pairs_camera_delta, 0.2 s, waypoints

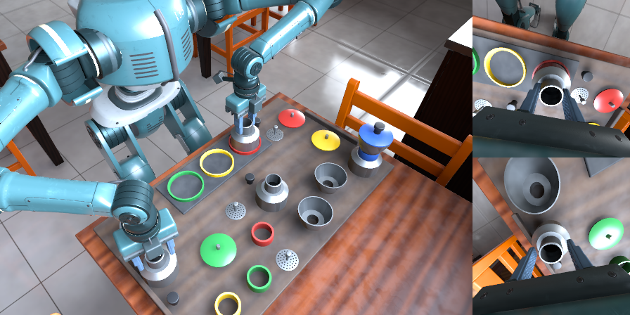R -173 210 750, 0 65 76, 86 -39 33, 60. L 26 -93 1001, 0 65 76, 70 -55 46, 41. Base. Camera 793, 0 -65 -76

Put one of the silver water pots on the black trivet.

R: position x=+0 y=+0 z=+0 rotation rx=+0.0 ry=+0.3 rz=+0.4 grip=-40 | L: position x=+0 y=+0 z=+0 grip=+14 | base forward=+0 left=+0 turn_left=+0.0
